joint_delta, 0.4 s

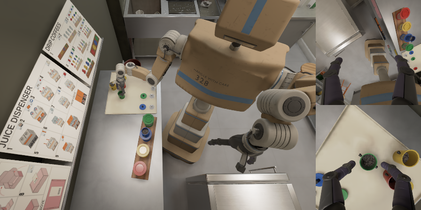R joints 8 10 93 80 -40 -82 62, 150 -641 89, 23 -11 -97, -44 -90 0, 63, tips 0 -40 146, 0 39 147. L joints 143 6 -122 85 -73 55 -108, 383 143 559, 0 0 -100, 0 -100 0, 126, tips 0 75 146, 0 -74 147. Torso joints 707. Base. Camera 601 -48 1134, -41 -22 -89, -47 88 0

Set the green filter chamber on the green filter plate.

R487500484480514525501501i500501500 B500500500
